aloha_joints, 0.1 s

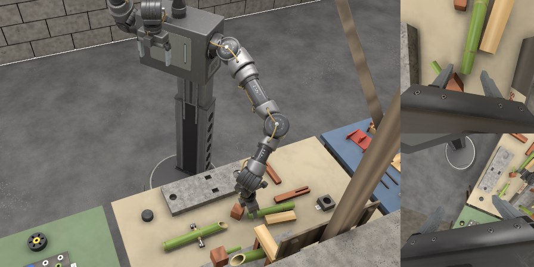R joints 152 -1 -97 104 -57 57 -150, 313 43 654, 0 0 -100, 0 100 0, 110. L joints 48 56 -78 68 -72 -21 55, 393 569 67, -18 19 -97, 71 70 0, 64. Torso joints 929. Base. Camera 1353 770 1551, -62 -31 -72, -47 88 3
[0.841, 0.984, -1.354, 1.193, -1.264, -0.365, 0.953, 0.58, 2.661, -0.025, -1.692, 1.821, -0.997, 0.997, -2.621, 1.00, 0.929, 0.000, 0.000, 0.000]

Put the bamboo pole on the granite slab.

[0.823, 0.970, -1.360, 1.152, -1.228, -0.358, 0.921, 0.58, 2.662, -0.027, -1.691, 1.819, -0.997, 0.998, -2.620, 1.00, 0.929, 0.000, 0.000, 0.000]
